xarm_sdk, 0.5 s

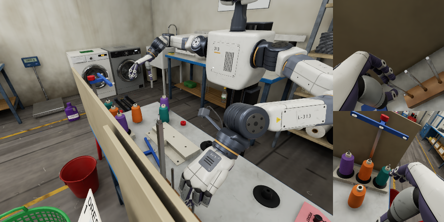R 459 -303 237, 25 22 -94, 96 -19 21, 96, tips 15 -12 123, 21 106 124, 4 106 125, -13 107 122, -28 104 102. L 670 374 149, 9 -3 -100, -100 0 -9, 18, tips 15 -30 124, 24 -61 125, 6 -63 125, -10 -40 66, -21 -39 60. Camera 858 555 535, -48 -73 -49, -82 57 -4
right.set_servo_cartesian([459.0, -302.8, 237.4, 167.6, -14.8, 81.9])
right.set_gripper_position(850)
right.move_thumb(14.9, -12.0, 123.1)
right.move_index(21.1, 105.6, 124.2)
right.move_middle(3.9, 106.3, 125.3)
right.move_ring(-12.5, 106.7, 121.6)
right.move_little(-28.1, 104.4, 102.2)
left.set_servo_cartesian([669.8, 374.2, 149.2, -175.1, -1.9, -90.0])
left.set_gripper_position(156)
left.move_thumb(15.2, -29.6, 124.0)
left.move_index(23.7, -61.4, 125.5)
left.move_middle(5.9, -63.1, 125.1)
left.move_ring(-10.0, -40.1, 66.2)
left.move_little(-21.4, -39.3, 59.7)

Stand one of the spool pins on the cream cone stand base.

right.set_servo_cartesian([459.1, -302.7, 237.3, 167.7, -14.7, 81.9])
left.set_servo_cartesian([670.1, 374.6, 149.0, -175.1, -2.0, -90.0])
left.set_gripper_position(35)
left.move_thumb(15.3, -35.1, 124.0)
left.move_index(23.8, -51.4, 125.6)
left.move_middle(5.9, -54.0, 125.2)
left.move_ring(-10.1, -39.9, 66.3)
left.move_little(-21.4, -39.3, 59.3)
